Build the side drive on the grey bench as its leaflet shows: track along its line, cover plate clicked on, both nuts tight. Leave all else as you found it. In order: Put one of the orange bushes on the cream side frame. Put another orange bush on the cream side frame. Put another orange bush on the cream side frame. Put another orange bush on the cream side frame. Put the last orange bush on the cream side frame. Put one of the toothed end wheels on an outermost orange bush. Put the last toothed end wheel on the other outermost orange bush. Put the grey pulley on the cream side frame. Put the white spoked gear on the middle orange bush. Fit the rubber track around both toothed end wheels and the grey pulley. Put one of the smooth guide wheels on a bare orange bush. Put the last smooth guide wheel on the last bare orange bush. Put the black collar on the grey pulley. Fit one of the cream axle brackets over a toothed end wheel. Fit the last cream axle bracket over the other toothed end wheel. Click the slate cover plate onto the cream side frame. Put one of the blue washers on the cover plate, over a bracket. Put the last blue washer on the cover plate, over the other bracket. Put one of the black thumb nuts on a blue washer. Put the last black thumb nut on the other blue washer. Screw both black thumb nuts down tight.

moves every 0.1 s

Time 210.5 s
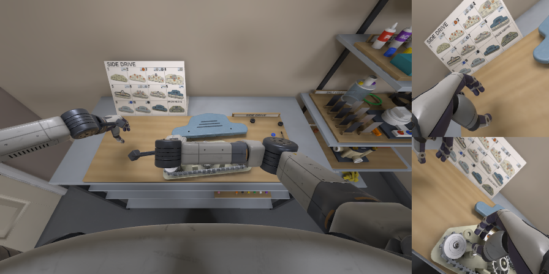C555 R469638325500600500488500599015t515531624i524562625m506561625r490543556l478542551e555602305 L411635349500600500505500400049t515485624i524421626m507421626r490460566l478461560e363558262 E500554

hold
hold
Rt500514496m500493497
hold
R500501498
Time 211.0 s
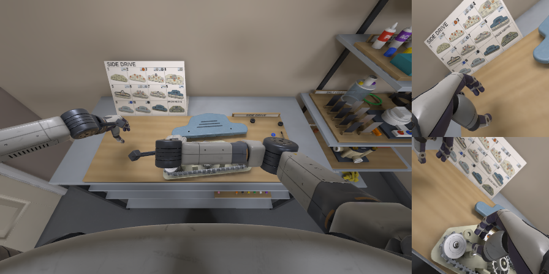C555 R469638325500600500488500599015t515531624i524562625m507561625r490543556l478542551e555602305 L411635349500600500505500400049t515485624i524421626m507421626r490460566l478461560e363558262 E500554

R500503492499500499500
R500505489
R499508490499499499500
R500511494
R500512497
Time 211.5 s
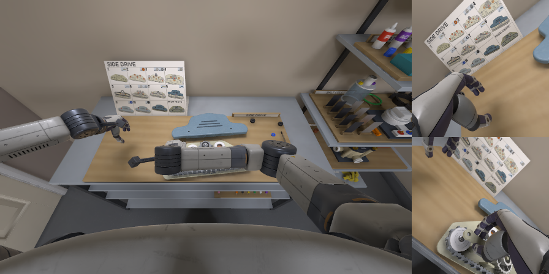C555 R469641321501600499487501599015t515531624i524562625m507561625r490543556l478542551e554604303 L411635349500600500505500400049t515485624i524421626m507421626r490460566l478461560e363558262 E500554

R501512499
R500512500
R500512500e501501499
R500511500
R500509500
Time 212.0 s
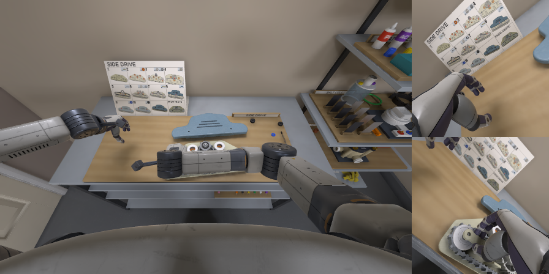C555 R469647321501600499487501599015t515531624i524562625m507561625r490543556l478542551e555606302 L411635349500600500505500400049t515485624i524421626m507421626r490460566l478461560e363558262 E500554

R500509500
R500507500
hold
R500501500
hold
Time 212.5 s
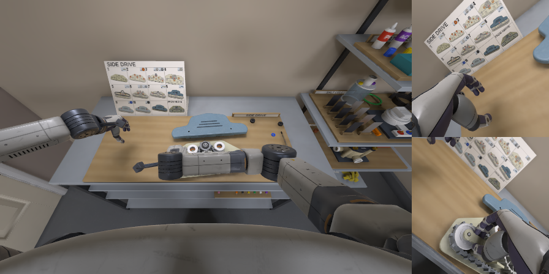C555 R469649321501600499487501599015t514531624i524562625m507561625r490543556l478542551e555607301 L411635349500600500505500400049t515485624i524421626m507421626r490460566l478461560e363558262 E500554

hold
hold
hold
hold
hold
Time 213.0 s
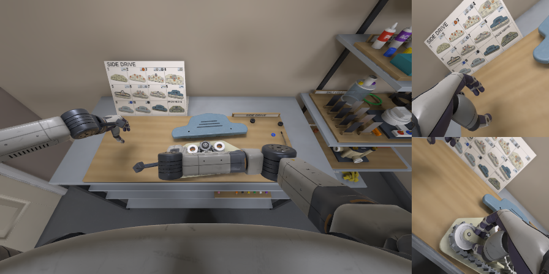C555 R469649321501600499487501599015t514531624i524562625m507561625r490543556l478542551e555607301 L411635349500600500505500400049t515485624i524421626m507421626r490460566l478461560e363558262 E500554

Rt501510497i499496499m499494498
Rt500503500i500499500m500498500
Rt500499500i500501500m500501500
Rt500497500i500503500m500503500
Rt500495500i500506500m500507500
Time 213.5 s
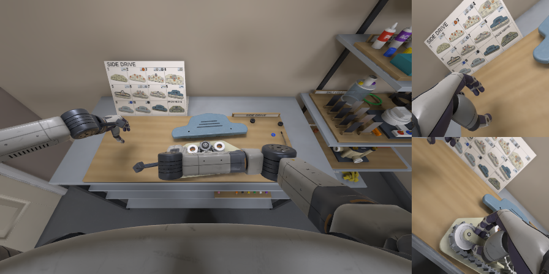C555 R469649321501600499487501599020t514528624i523564625m506563626r490543556l478542551e555607301 L411635349500600500505500400049t515485624i524421626m507421626r490460566l478461560e363558262 E500554

Rt500494499i500507500m500509499r500499502l500500503
Rt501496500i500504500m500506499r500498506l501498505
Rt501499500m500502500r500498504l500499503
Rr500498506l501498505
Rm500499500r500499505
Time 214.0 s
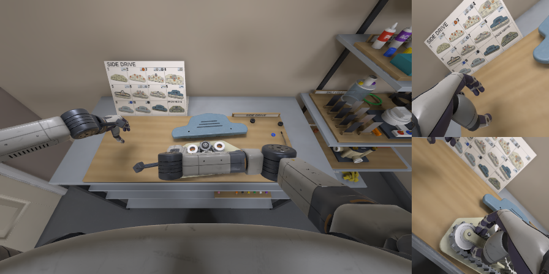C555 R469650321501600499487501599030t515524624i524569625m507570625r490540562l478540557e555607301 L411635349500600500505500400049t515485624i524421626m507421626r490460566l478461560e363558262 E500554

R500498500
R500489500l500500502
R503480501500501500500r500500501
R515472503500505500500
R529472504499510500500e516493506
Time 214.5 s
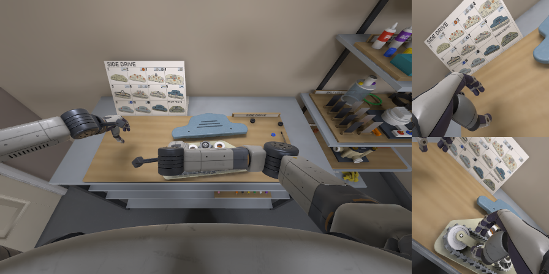C555 R473641321501600499492501600030t515524624i524569625m507569625r490540566l478539560e556605302 L411635349500600500505500400049t515485624i524421626m507421626r490460566l478461560e364558262 E500554

R542482506500515500500e525497502
R550493508500518500500e531501496
R553499508500520499500e534504492
R554500508500520499500e535504490
R553501508500520499500e534503489
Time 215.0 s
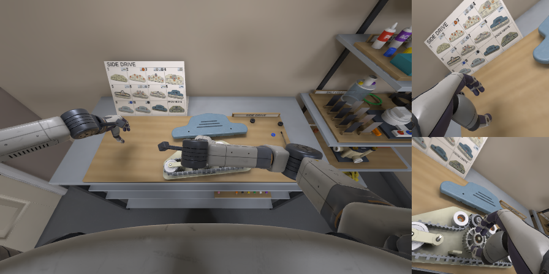C555 R498638325500600498523501597030t515524624i524569625m507569625r490540566l478539560e572605300 L411635349500600500505500400049t515485624i524421626m507421626r490460566l478461560e363558262 E500554

R553501509500520500500e535501488
R553500508500519500500e536493493
R554500508500519499500e539481500
R554500509500520499500e539474502
R553500509500520499500e537476497
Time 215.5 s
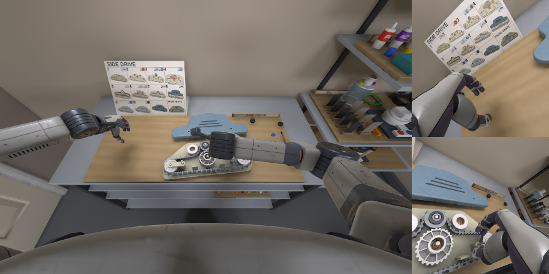C555 R525638329500600499555501584030t515524624i524569625m507569625r490540566l478539560e591600298 L411635349500600500505500400049t515485624i524421626m507421626r490460566l478461560e363558262 E500554

R553500508500520500500e536481492
R553500508500519500500e534485487
R553500508500519499500e532488484 L500500500
R553500508500519499500e529490482
R553500508500519499500e528491481
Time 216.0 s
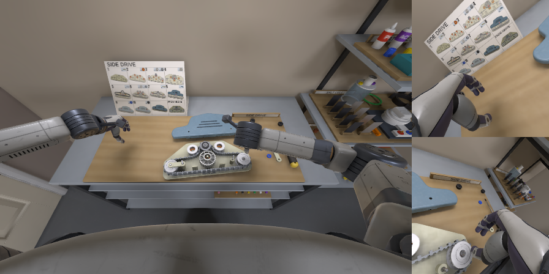C555 R551638333500600499579501561030t515524624i524569625m507569625r490540566l478539560e608592291 L411635349500600500505500400049t515485624i524421626m507421626r490460566l478461560e363558262 E500554

R554500509500520500500e527491480
R553500508500520500500e524490481
R554501508500520499500e523489481
R553503508500519499500
R551508508500518500500
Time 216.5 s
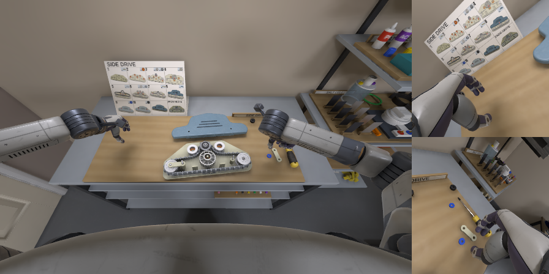C555 R578639337500600499595501531030t515524624i524569625m507569625r490540566l478539560e620587281 L411635349500600500505500400049t515485624i524421626m507421626r490460566l478461560e363558262 E500554

R541520506501515500500
R531529504501511499500
R516529502500506499500
R507522501
R500512501
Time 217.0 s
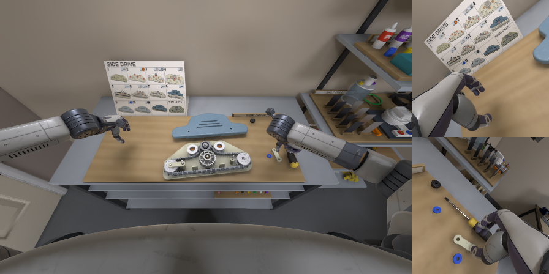C555 R589650339500600499598500518030t515524624i524569625m507569625r490540566l478539560e622589276 L411635349500600500505500400049t515485624i524421626m507421626r490460566l478461560e363558262 E500554

hold
hold
R500500500
hold
hold
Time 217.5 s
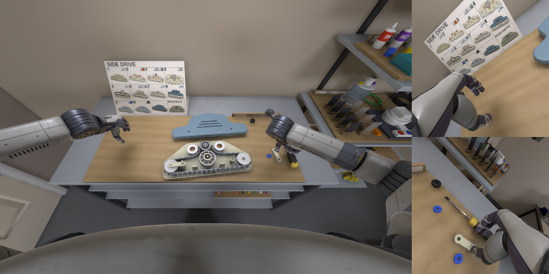C555 R589651339500600499598500518030t515524624i524569625m507569625r490540566l478539560e621590276 L411635349500600500505500400049t515485624i524421626m507421626r490460566l478461560e363558262 E500554

hold
hold
hold
hold
hold
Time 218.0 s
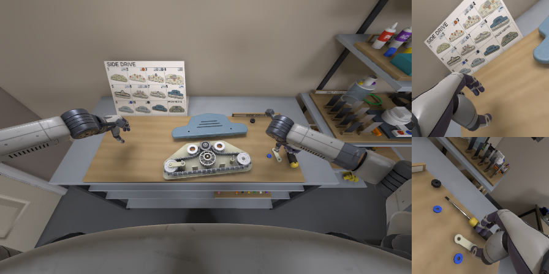C555 R589651339500600499598500518030t515524624i524569625m507569625r490540566l478539560e622590276 L411635349500600500505500400049t515485624i524421626m507421626r490460566l478461560e363558262 E500554

hold
hold
hold
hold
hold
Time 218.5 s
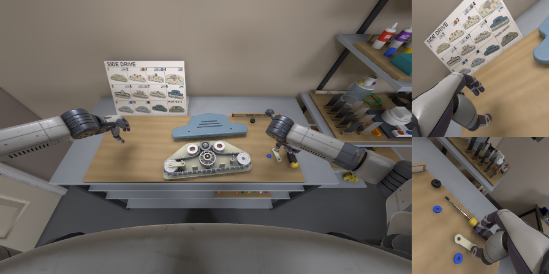C555 R589651339500600499598500518030t515524624i524569625m507569625r490540566l478539560e622590276 L411635349500600500505500400049t515485624i524421626m507421626r490460566l478461560e363558262 E500554

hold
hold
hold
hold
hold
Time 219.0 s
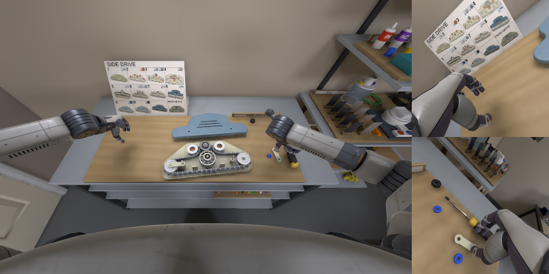C555 R589651339500600499598500518030t515524624i524569625m507569625r490540566l478539560e622590276 L411635349500600500505500400049t515485624i524421626m507421626r490460566l478461560e363558262 E500554

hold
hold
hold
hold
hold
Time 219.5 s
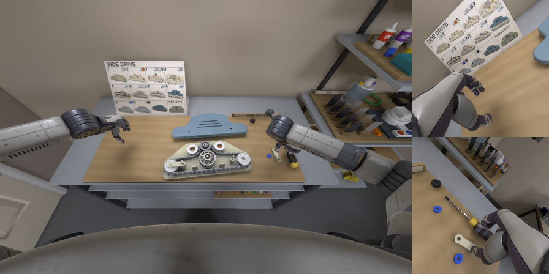C555 R589651339500600499598500518030t515524624i524569625m507569625r490540566l478539560e622590276 L411635349500600500505500400049t515485624i524421626m507421626r490460566l478461560e363558262 E500554

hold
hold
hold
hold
R500509499501501500500
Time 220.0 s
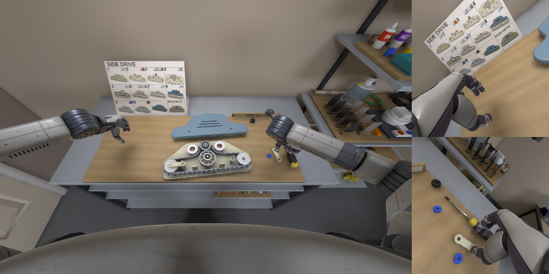C555 R589651339500600499598500518030t515524624i524569625m507569625r490540566l478539560e622590276 L411635349500600500505500400049t515485624i524421626m507421626r490460566l478461560e363558262 E500554

R501518499501502500500e498504500
R501524499
R501522500
R500520499
R500516499
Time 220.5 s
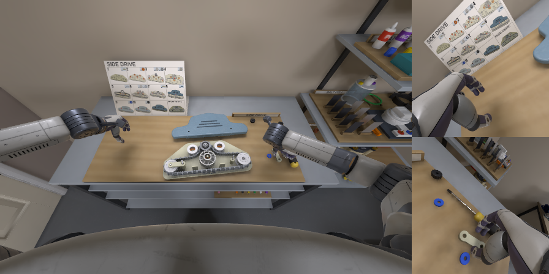C555 R589662338500600500599500516030t515524624i524569625m507569625r490540566l478539560e620592276 L411635349500600500505500400049t515485624i524421626m507421626r490460566l478461560e363558262 E500554

R500510499
hold
hold
hold
hold
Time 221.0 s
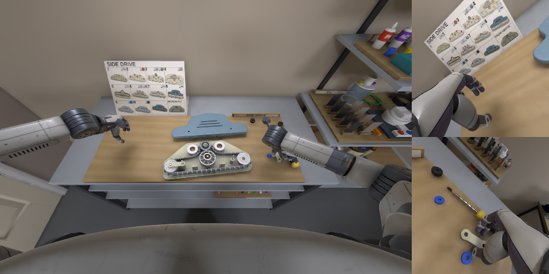C555 R589663338500600500599500516029t515524624i524569625m507569625r490540566l478539560e619594276 L411635349500600500505500400049t515485624i524421626m507421626r490460566l478461560e363558262 E500554

Rt500503500i500498500m500497500
Rt500505500i500496500m500496500
Rm500496500
Rt500504500i500496500m500496500
Rt500504500i500496500m500496500
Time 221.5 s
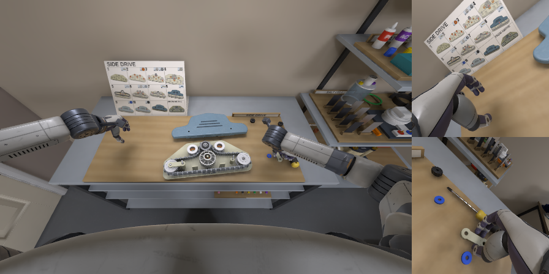C555 R589663338500600500599500516019t515530624i524564625m507564625r490540566l478539560e619594276 L411635349500600500505500400049t515485624i524421626m507421626r490460566l478461560e363558262 E500554

Rt500504500i500496500m500496500
Rt500499500i500496500m500501500
Rt500503499i500499500m500499500
Rt500509497i499498499m500496498r500500499l501500498
Rt501515495i499496498m499493497r500500497
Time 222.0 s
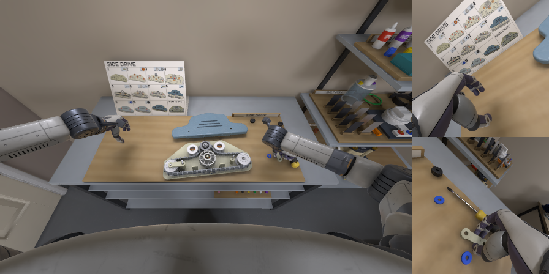C555 R589663338500600500599500516017t515531624i524562625m507563625r490540565l478539559e619594276 L411635349500600500505500400049t515485624i524421626m507421626r490460566l478461560e363558262 E500554

Rt501515496i499494498l501500497
Rt501513496r500500497
Rr500500497l501500497
hold
Rr500500497l500501498
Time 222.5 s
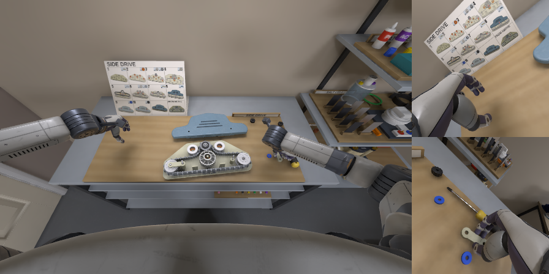C555 R589663338500600500599500516015t515532624i523563625m506563625r490540561l479539555e619594276 L411635349500600500505500400049t515485624i524421626m507421626r490460566l478461560e363558262 E500554

Rr500501497l500500498
hold
R500497500r500501498l500501498
R499488500
R496480500500496500500
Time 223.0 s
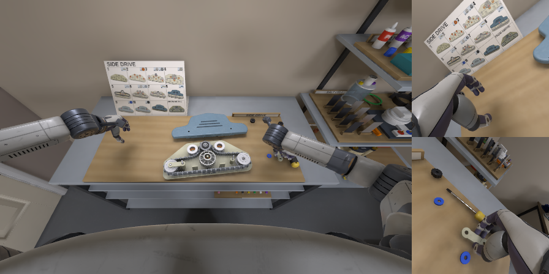C555 R589660338500600500599500516015t515532624i523563625m506563625r490541557l478541552e620593276 L411635349500600500505500400049t515485624i524421626m507421626r490460566l478461560e363558262 E500554

R488477499500490500500r500501499l500501499
R482480499500485500500
R478485498500482500500
R477490498500481500500i499493498m500494498r499501499e503493502
R477492498500481500500
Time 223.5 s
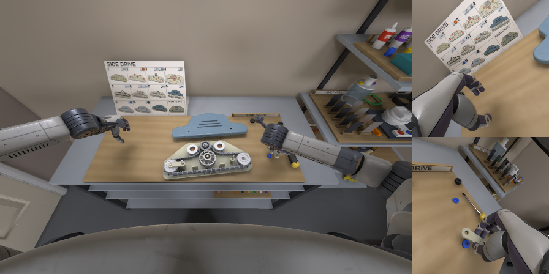C555 R580652337500600500590500543015t515532624i523562625m506563625r490542556l478542551e621590276 L411635349500600500505500400049t515485624i524421626m507421626r490460566l478461560e363558262 E500554

R478492498500481500500
R477492497500480501500
R477491497500480501500
R477492498500481500500
R478492498500481500500
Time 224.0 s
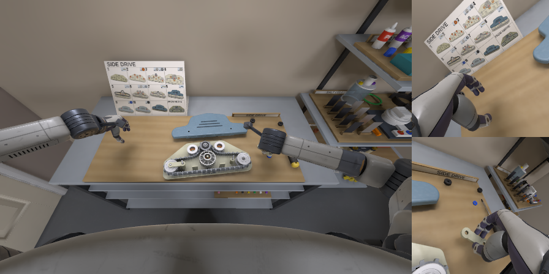C555 R568648336500600500571500571015t515532624i523562625m506563625r489542556l478542551e622588277 L411635349500600500505500400049t515485624i524421626m507421626r490460566l478461560e363558262 E500554

R477493498500481500500
R477492498501481500500
R477492498501481500500e501494504
R478492497500481501500
R478491498500480501500
